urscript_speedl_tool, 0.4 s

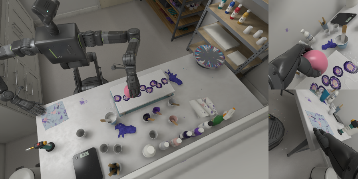R -851 1110 399, 3 100 -3, 94 -4 -34, 29, tips 56 104 74, 26 143 97, 4 153 102, -17 145 98, -40 123 85. L -23 816 418, 0 100 0, -20 0 98, 76, tips 16 0 124, 21 -90 126, 4 -91 125, -13 -88 122, -28 -87 109. Base. Camera 1097, 0 89 46, 100 0 0

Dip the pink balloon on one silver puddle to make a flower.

speedl(in_tool([0.000, 0.000, 0.000, 0.00, -0.01, 0.00]), a=5) # right
rq_move(217) # right
set_thumb([0.000, 0.000, 0.000]) # right
set_index([0.000, 0.000, 0.000]) # right
set_middle([0.002, 0.003, -0.001]) # right
set_ring([0.000, 0.000, 0.000]) # right
set_little([0.000, 0.000, 0.000]) # right
speedl(in_tool([-0.272, 0.099, 0.001, 0.01, -0.01, -0.34]), a=5) # left
rq_move(93) # left
set_thumb([0.000, 0.000, 0.000]) # left
set_index([0.000, 0.000, 0.000]) # left
set_middle([0.000, 0.000, 0.000]) # left
set_ring([0.000, 0.000, 0.000]) # left
set_little([0.000, 0.000, 0.000]) # left
set_base([0.000, 0.000, 0.000])
